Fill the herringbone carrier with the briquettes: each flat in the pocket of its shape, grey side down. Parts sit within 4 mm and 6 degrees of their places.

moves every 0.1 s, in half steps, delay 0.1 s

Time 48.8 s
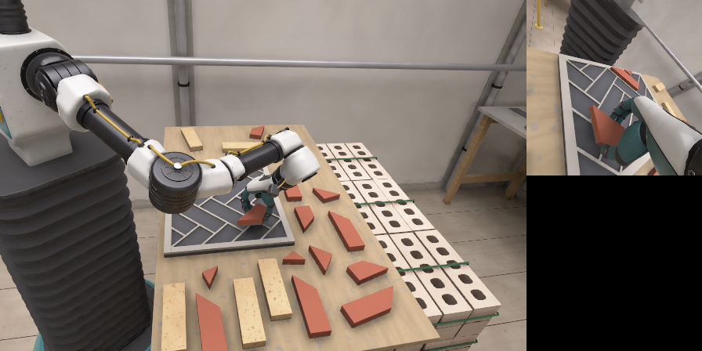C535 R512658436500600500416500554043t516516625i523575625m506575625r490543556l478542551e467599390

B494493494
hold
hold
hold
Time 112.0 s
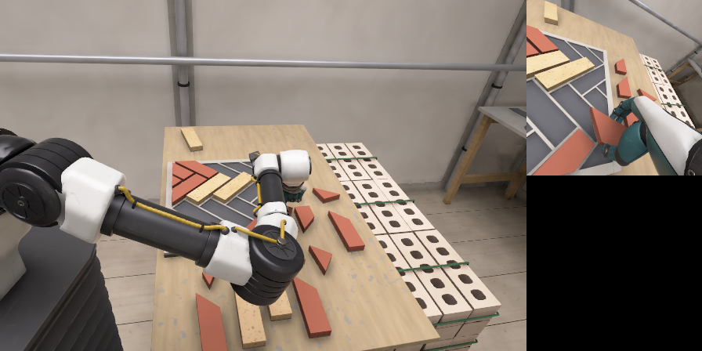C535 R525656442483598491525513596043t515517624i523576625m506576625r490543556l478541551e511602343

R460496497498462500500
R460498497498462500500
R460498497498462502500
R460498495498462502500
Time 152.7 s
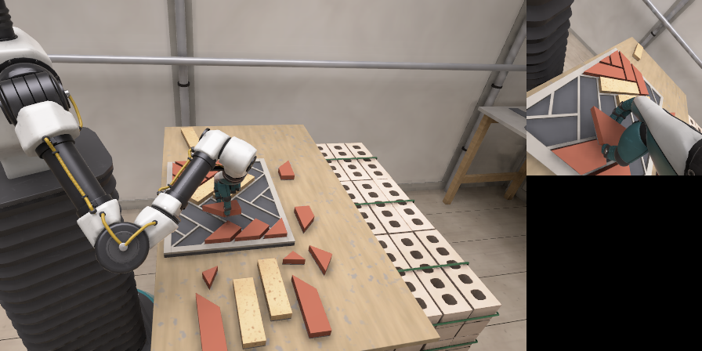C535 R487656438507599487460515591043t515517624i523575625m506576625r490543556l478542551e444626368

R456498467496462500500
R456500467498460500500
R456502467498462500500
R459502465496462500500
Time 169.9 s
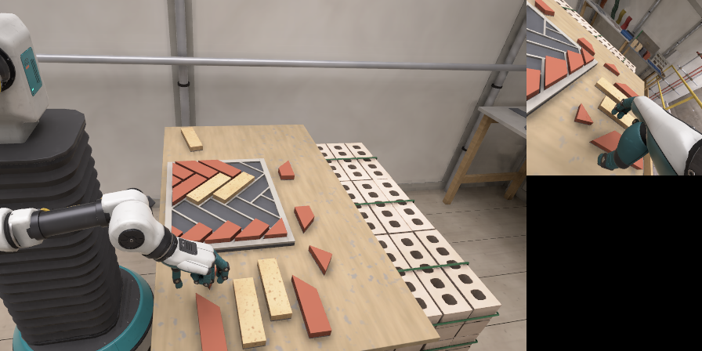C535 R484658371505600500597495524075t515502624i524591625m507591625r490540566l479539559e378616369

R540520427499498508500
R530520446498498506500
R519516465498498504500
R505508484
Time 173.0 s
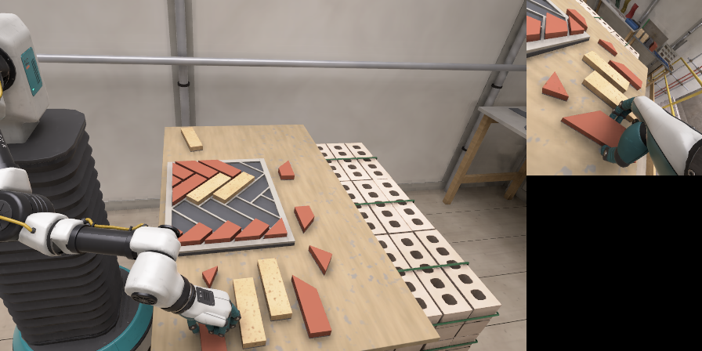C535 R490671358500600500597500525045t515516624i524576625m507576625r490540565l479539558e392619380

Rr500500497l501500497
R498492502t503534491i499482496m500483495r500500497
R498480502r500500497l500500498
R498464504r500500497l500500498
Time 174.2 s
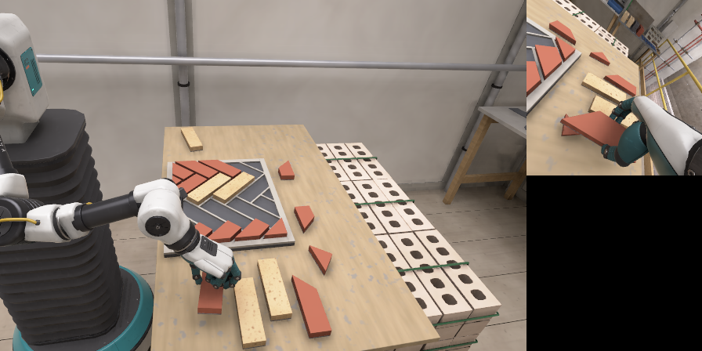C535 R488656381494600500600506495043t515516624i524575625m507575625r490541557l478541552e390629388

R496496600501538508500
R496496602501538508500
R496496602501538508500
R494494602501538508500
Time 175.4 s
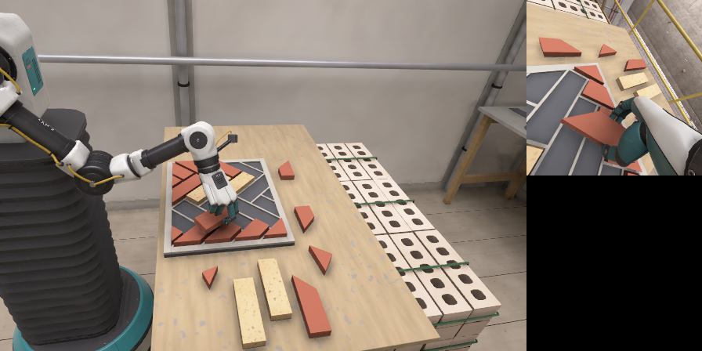C535 R486657436485598514569520431043t515516624i524575625m507575625r490543556l478542551e402636445

hold
hold
B501500501
B506503507
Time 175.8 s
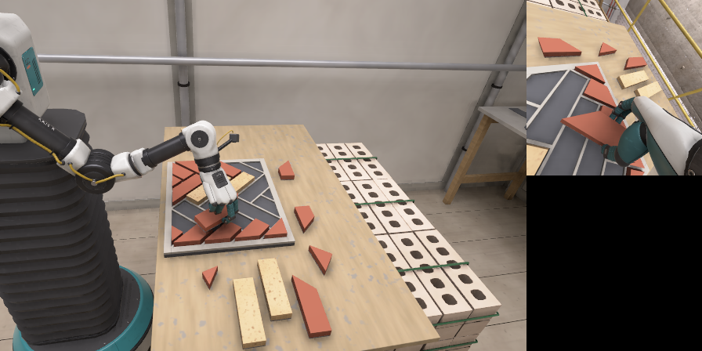C535 R486657436485598515569521430043t515516624i524575625m507575625r490543556l478542551e402636445

R498494502 B516507519
B526511532
B534515541
B538517545
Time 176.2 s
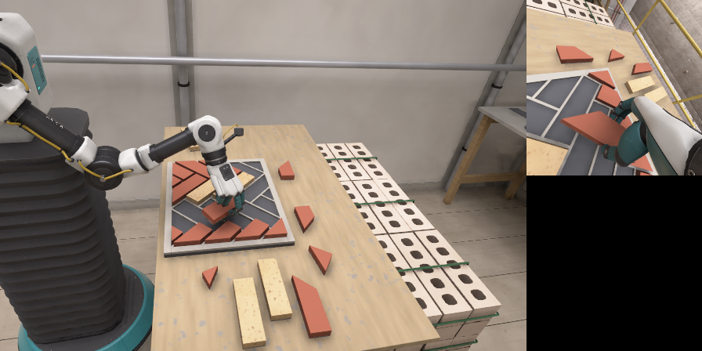C535 R495657450485598514573521435043t515516624i524575625m507575625r490543556l478542551e413636457

B537517544
B532514539
B523510529
B511505514
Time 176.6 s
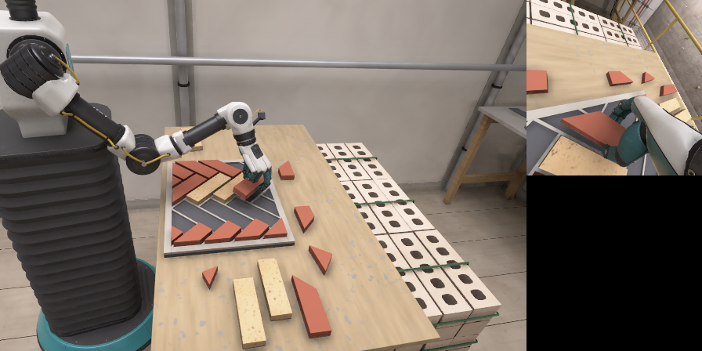C535 R511658481482598511581521445043t515516624i525575625m507575625r490543556l478542551e427636474

Rt505535490
hold
hold
hold
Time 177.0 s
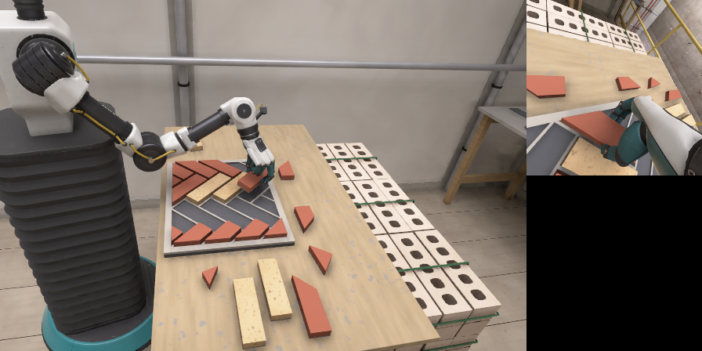C535 R511657482483598512581521446043t516516624i525575625m507575625r490543556l478542551e427636475

hold
hold
hold
hold
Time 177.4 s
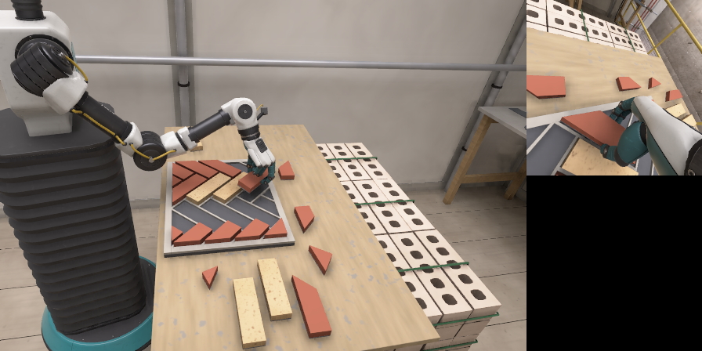C535 R512657484482598511581521446043t516516624i525575625m507575625r490543556l478542551e428636475

hold
hold
R500506502500498502500t502535490
R504518502
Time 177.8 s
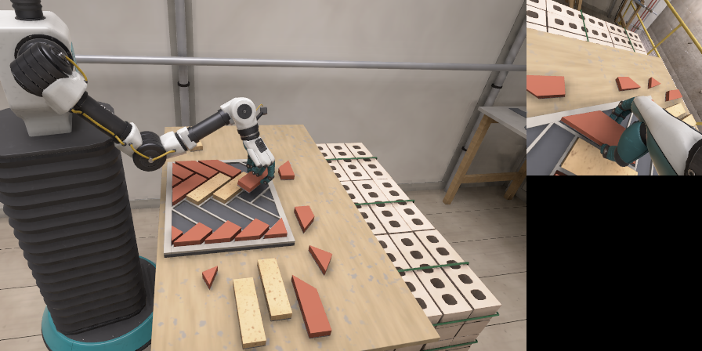C535 R512657483483598511581521446043t516516624i525575625m507575625r490543556l478542551e428636475

R504524502498498502500
R500524500
R498516502
R496510500500500500500
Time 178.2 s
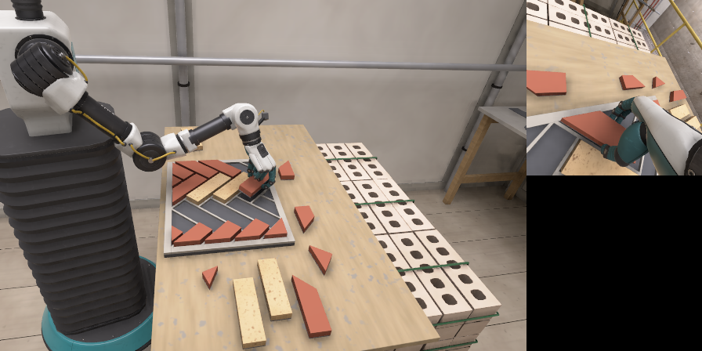C535 R513663483481598510582522447043t516516624i524575625m507575625r490543556l478542551e427637474

hold
hold
R498494502
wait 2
R498494502
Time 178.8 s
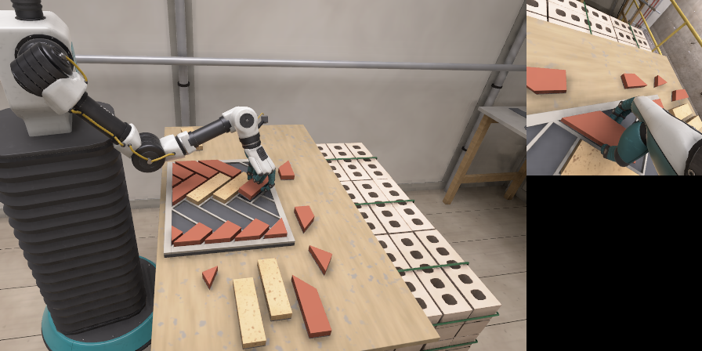C535 R513665483481598510582522447043t516516624i524575625m507575625r490543556l478542551e427637474

R498496502500502500500
R498498502
R498502502
R498504500
R498504500
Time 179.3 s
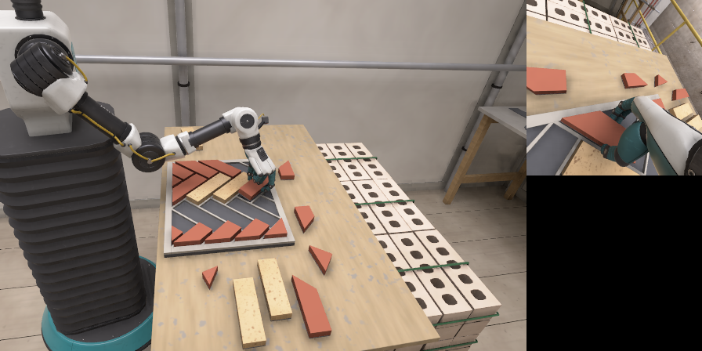C535 R513666483481598510581522446043t516516624i524575625m507575625r490543556l478542551e427637474

R500502498
R498500498
hold
hold
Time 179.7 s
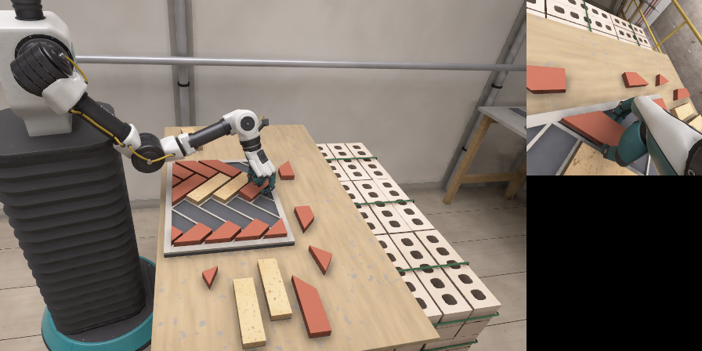C535 R513667483481598510581522446043t516516624i525575625m507575625r490543556l478542551e426637474

hold
R498496502t501518497i499492499m499491498
R498492502t500499500i500499500m500499500
R498482502t500498500i500502500m500502500
R500468504t500496500i500504500m500504500
R507458513500494498500t500492500i500510500m500510500r500499502l500499501
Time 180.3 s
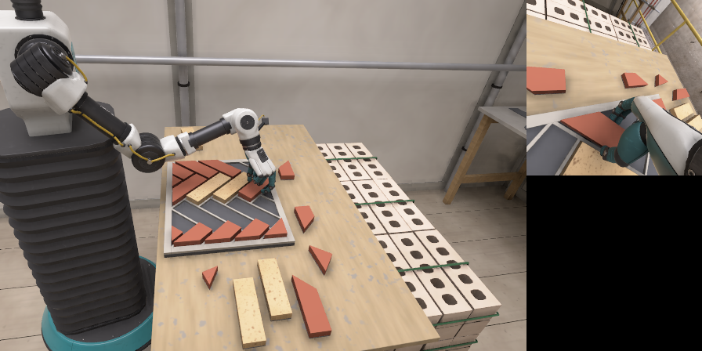C535 R513665483481598511581522446047t516514624i525576625m507576625r490543556l478542551e427637474

R514456525498484496500t500487500i500515500m500515500r500500504l501497503
R525464540496476494500t500491500i499511500r500499504l500499504
R532474551497470492500r500498506l500499503
R536484555497466490500r500498505l501499505
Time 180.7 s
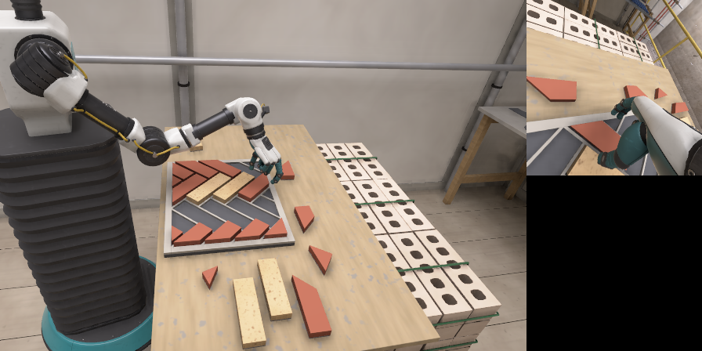C535 R519657490484598506590517459074t516502624i524591625m507591625r490542561l478540554e431632479

R538490557497464490500r500500503
R538496557499464488500m499500500r500500502l501500504
R538498557499464488500r500500502
R538504555501464488500
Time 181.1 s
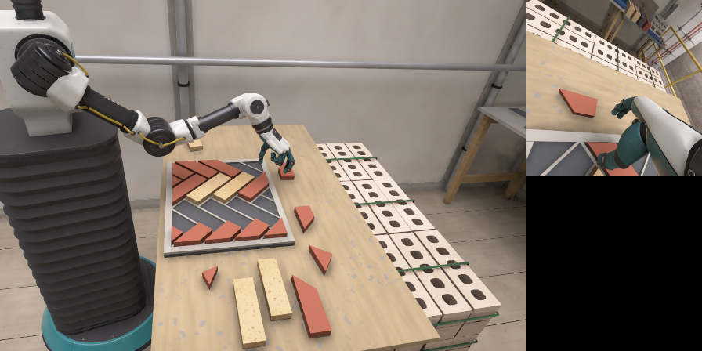C535 R527657502490599501598510484074t516502624i524591625m506592625r490541565l479539559e434627484

R538508557501464488500
R536514553501466488500
R533516547501470490500
R523516536503476492500
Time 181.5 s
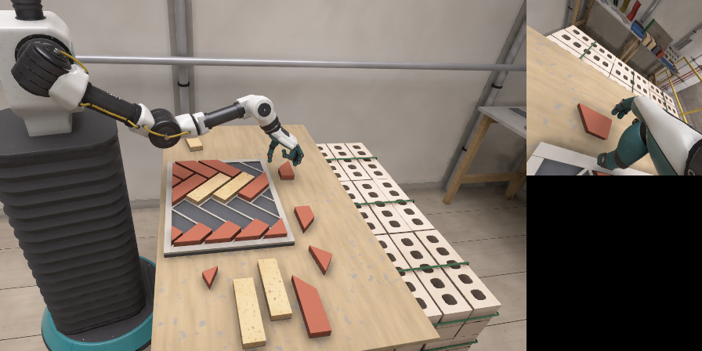C535 R535659512496600499600504506074t516502624i524591625m506592625r490541566l479539560e436622486

R516512525502484494500
R507506513502492496500
R500498504
hold
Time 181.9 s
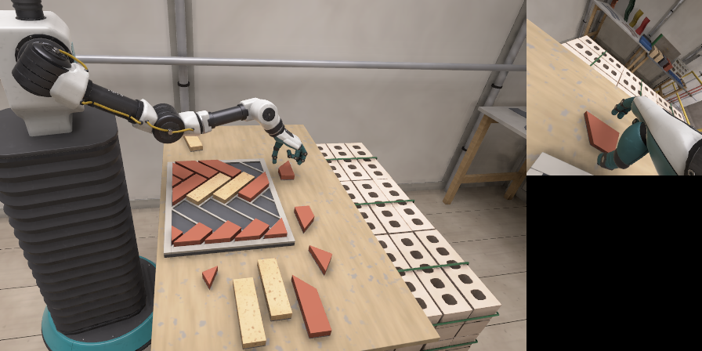C535 R539662516500600500599500517074t516502624i524591625m506592625r490541566l479539560e439619487

hold
R498512502t499505500i500495500m500495500
R498526502
R498532502t500505500i500495500m500495500
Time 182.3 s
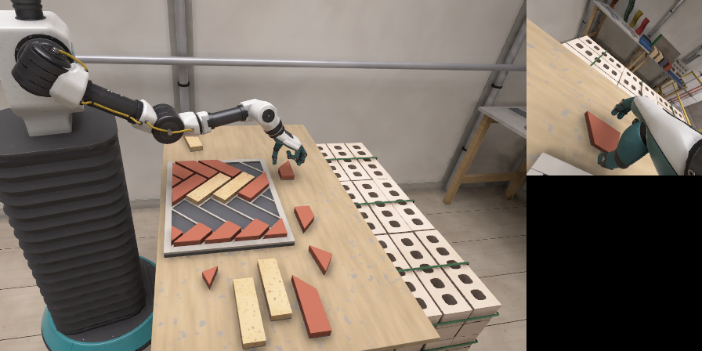C535 R539665517500600500599500516067t515505624i524587625m506588625r490541566l479539560e439619487

R498530500t500504500i500495500m500495500
R496524500t500504500i500495500m500495500
R496514500t500504500i500495500m500495500
Rt500504500i500495500m500495500
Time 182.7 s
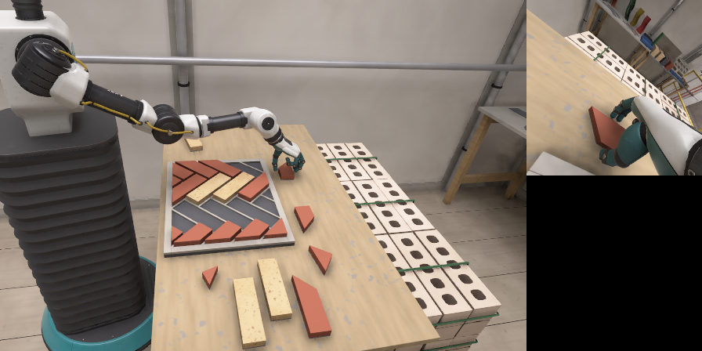C535 R538671517500600500599500516057t515510624i524581625m506582625r490541566l479539560e439619487

R498498502t500504500i500495500m500495500
Rt500504500i500495500m500495500
Rt500504500i500499500m500495500
Rt500504500i500501500m500495500
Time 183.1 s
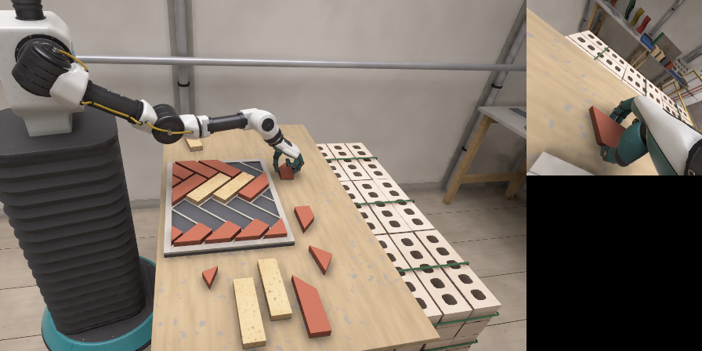C535 R539671517500600500599500516048t515514624i524577625m506577625r490541566l479539560e439619487

Rt500506499i500497499m500497499
Rt501519497i499490498m500492497r500500498l500500498
Rt502531493i499484497m500485495r500500497
Rt503533491i499483497m500484495l501500497
Rt503534490i498482496m500482494r500500497
R496494500t503534490r500500497l501501497
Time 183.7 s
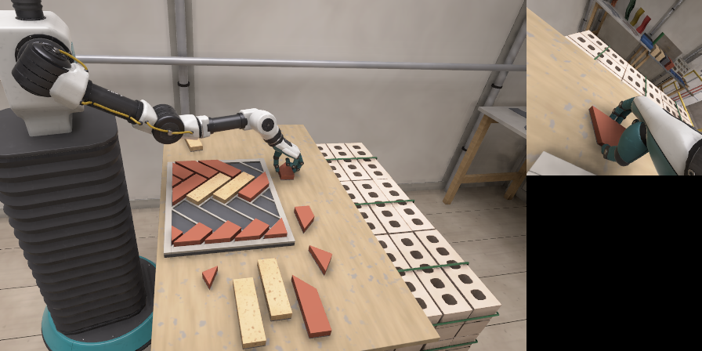C535 R539671517500600500599500516043t515517624i524575625m507576625r490541563l479539557e439619487

R496482500i498482496
R496466500r500500497l500500498
R494448498500498500500l500500498
R485440491500494500500
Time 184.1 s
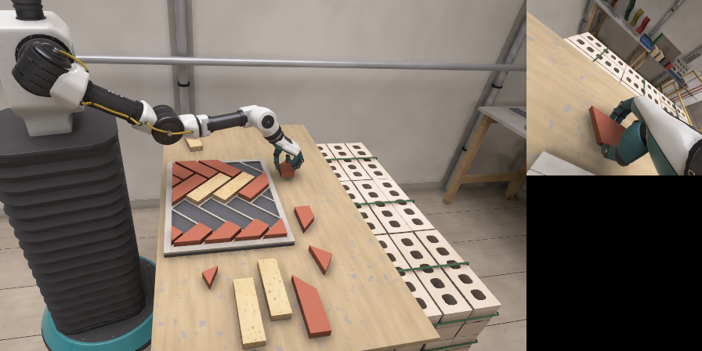C535 R538666516500600500599500517043t515517624i524575625m507576625r490541559l479540554e438620487

R464444473498488502500r500501497l500501498
R443454456498480504500
R428470442497474508500
R421484436497470508500r499501499l500501499
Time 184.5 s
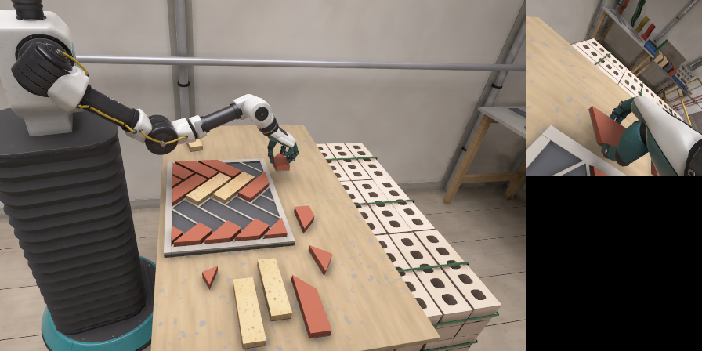C535 R528657508498600499596503529043t515517624i524575625m507576625r490541557l479541552e432629481

R415494431497468508500
R415498433497468508500
R415496433495468510500
R417496434495468510500
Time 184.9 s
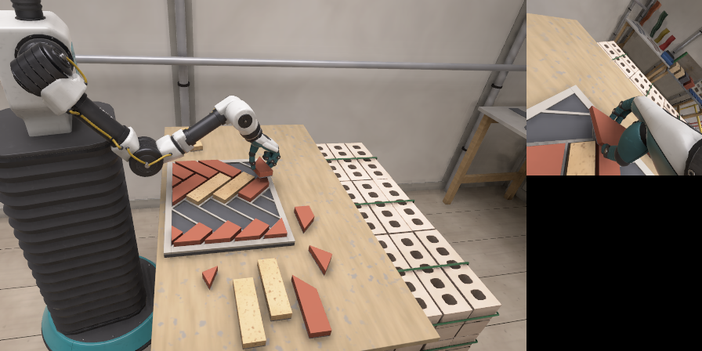C535 R511656493493600496586508550043t515517624i524575625m507575625r490542556l478542551e424640467

R417496434495470508500
R415498433495470508500
R415498433495468508500
R415498433495468508500
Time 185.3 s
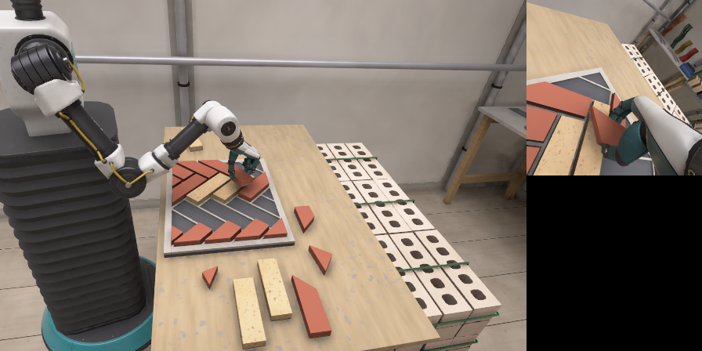C535 R496656481491599491575513565043t515517624i524575625m507575625r490542556l478542551e419645452

R420500438495470508500
R428500444495474508500
R441500455496480506500
R456500469498486504500
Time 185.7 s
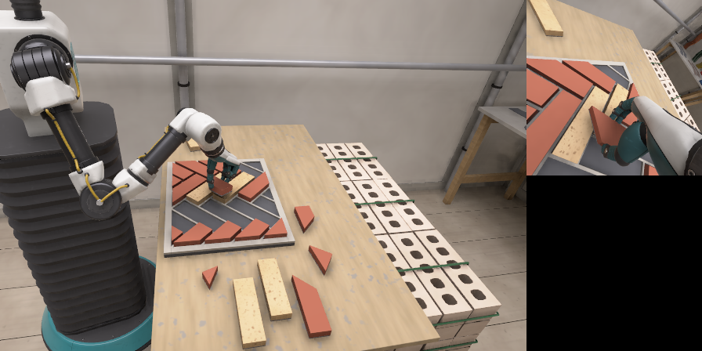C535 R479657466490598485558519579043t515517624i524575625m507576625r490542556l478542551e410641420

R477498486500492502500
R492498497
R500498502500500502500
hold
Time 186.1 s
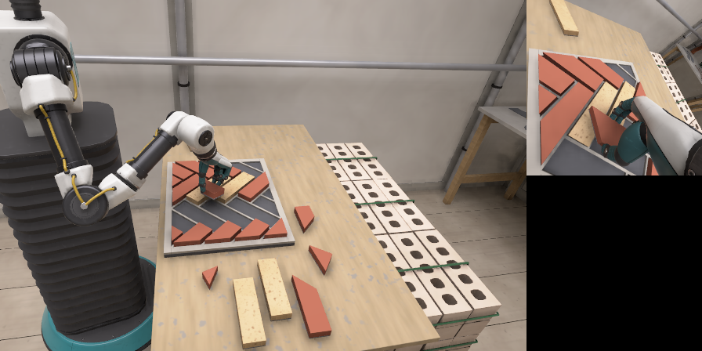C535 R476657464489598484555519581043t515517624i524575625m507576625r490542556l478542551e409638413

Rt504534490m499482495r500501499
hold
hold
R500496504
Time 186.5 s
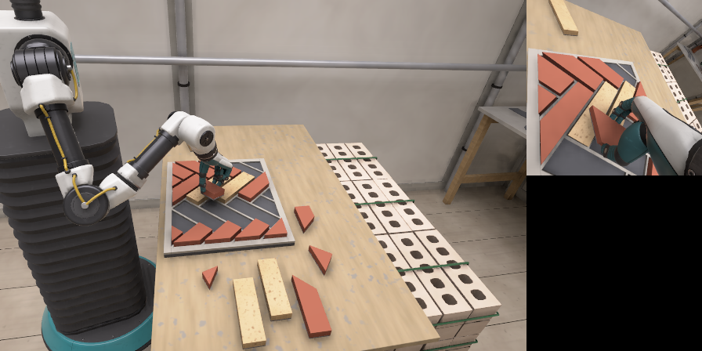C535 R476657464489598484555520581043t516517624i524575625m506575625r490543556l478542551e409638413

R502498504
hold
hold
hold
B498499500
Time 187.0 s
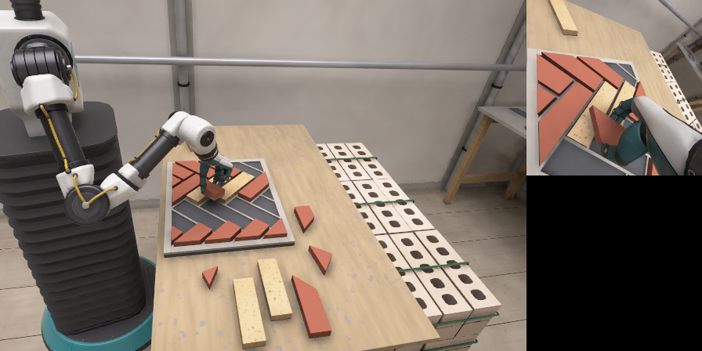C535 R476657464489598484555520581043t516517624i524575625m506575625r490543556l478542551e409638413

B492495500
B484489500
B476484500
R492494493 B469480500
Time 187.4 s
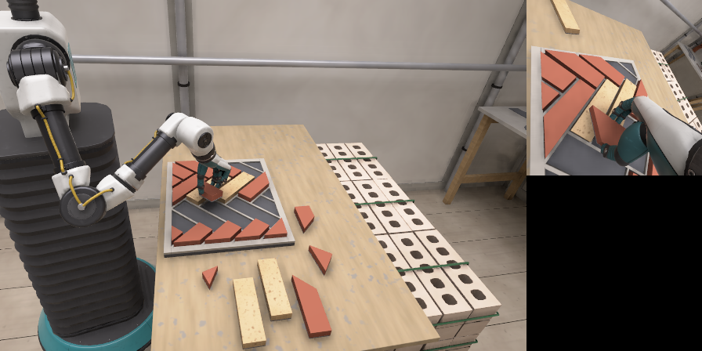C535 R473658459488598484555520581043t516517624i524575625m506575625r490543556l478542551e405637406

B465477501
B464477501
B467479500
B472482500
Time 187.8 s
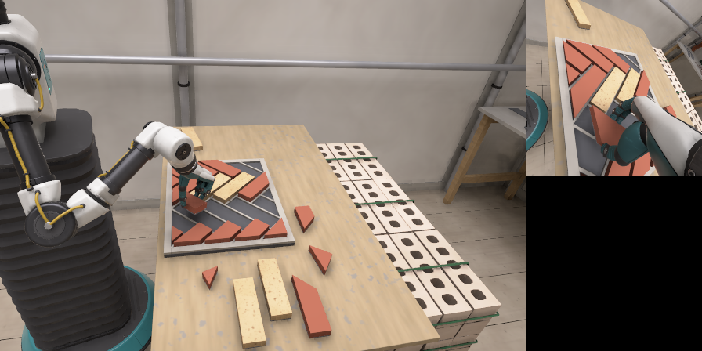C535 R462657443489598484555519581043t516517624i524575625m506575625r490543556l478542551e396638393

B479486500
B488492500
hold
hold
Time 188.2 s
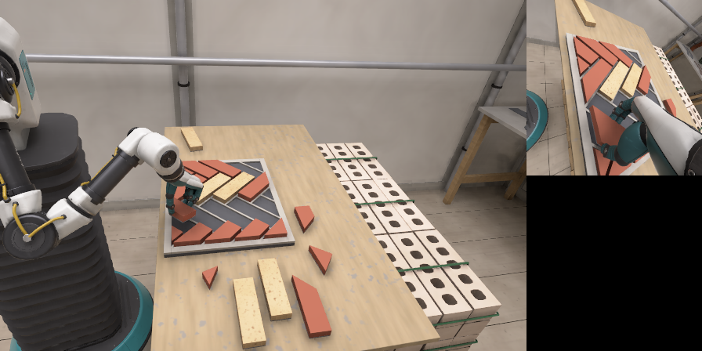C535 R458657437489598484555519581043t516517624i524575625m506575625r490543556l478542551e392639388

hold
Rt502534490
hold
hold
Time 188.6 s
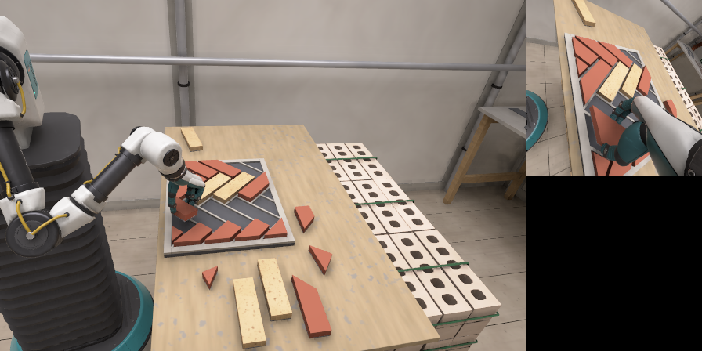C535 R459657439489598484555520581043t516517624i524575625m506575625r490543556l478542551e392638387

hold
hold
hold
hold
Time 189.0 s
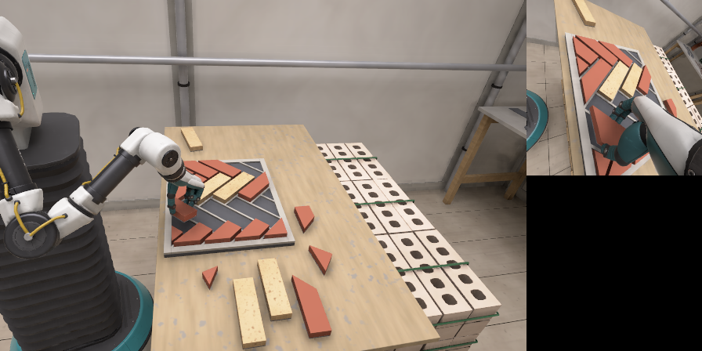C535 R459657438489598484555520581043t516517624i524575625m506575625r490543556l478542551e392638387

R500508502
R500520500498498498500
R500526500
R500524502500498498500
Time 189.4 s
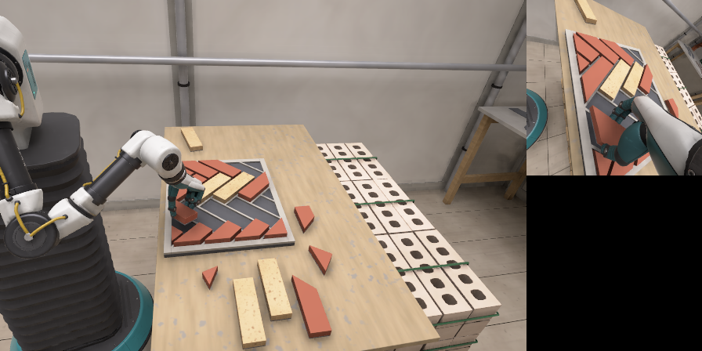C535 R459661438490598483554520582043t516517624i524575625m506575625r490543556l478542551e390640389

R500516502
R498510502
R498504502
hold
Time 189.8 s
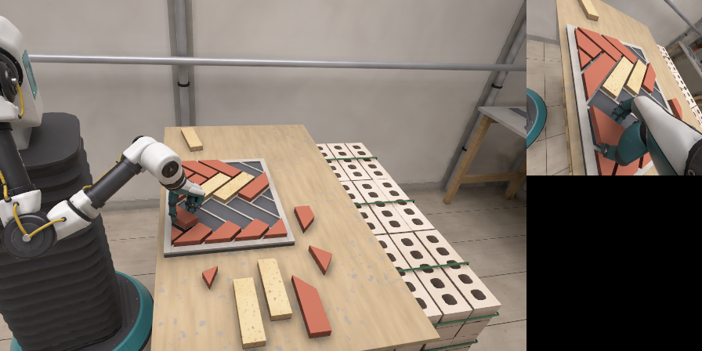C535 R459664438490598484554519582043t516517624i524575625m506575625r490543556l478542551e388641389

hold
hold
R500500502
R500502502
R498506502t501534490i499482497
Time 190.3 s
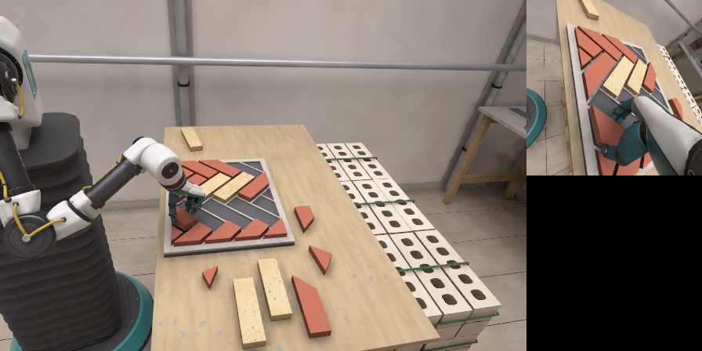C535 R459665438490598484554519582043t516517624i524575625m506575625r490543556l478542551e388641390

R498506502
R500504502
R500502504
hold
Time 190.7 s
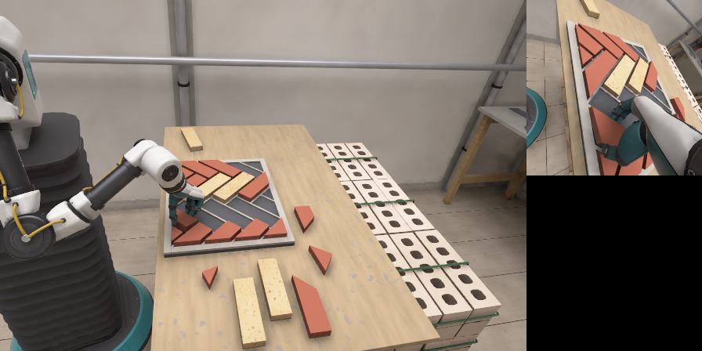C535 R459667438490598483554519582043t515517624i525575626m507575625r490543556l478542551e387642390

hold
R500496502500498500500
hold
hold
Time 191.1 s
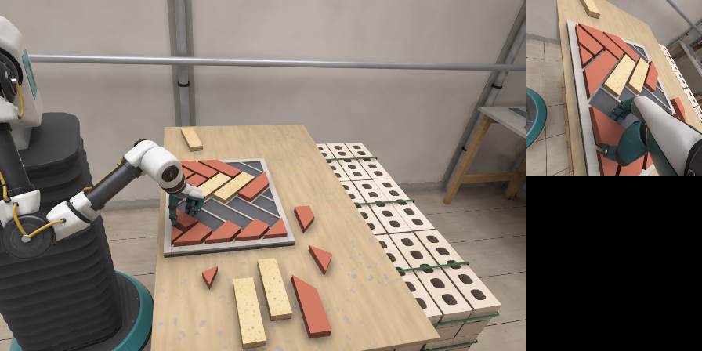C535 R459667438490598484554519582043t515517624i525575626m507575626r490543556l478542551e387642390

Rt502527494i498487497m499486496
R500494504t501509499i499496499m500495499
R500484504t500499500i500501500m500501500
R500470500t500497500i501503500m500503500
R509458487500506500500t500496500i501505500m500505500
R520456471502510498500t500486499i500515499m500516499r500498504l501498502
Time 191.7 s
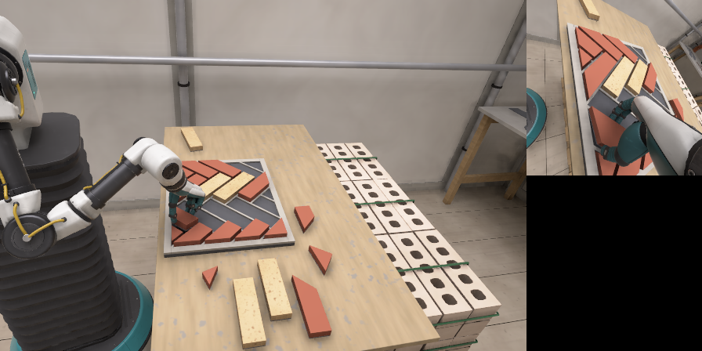C535 R460663438490598484554519582049t515514625i525577626m507578626r490543556l478542551e390639386

R536464451504516498500i499514500m500513500r500499503l501497503
R549476432504522498500t500492500i499509500r500498507l500499504
R558486420504528496500r500499504l500499503
R560494418506530494500
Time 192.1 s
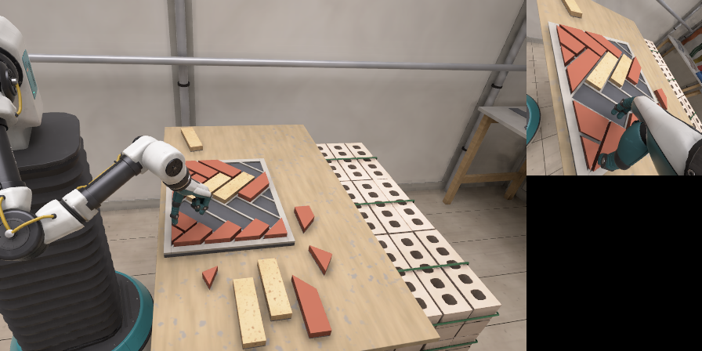C535 R468657426490599487565516574075t515501624i524592626m507591626r490540561l478540555e394620368

R562496416506530494500t500501500r500500502l500500502
R563496414504528494500r500500502l501500502
R562496416502528494500r500500502
R562498416503530492500r500500502l500500502
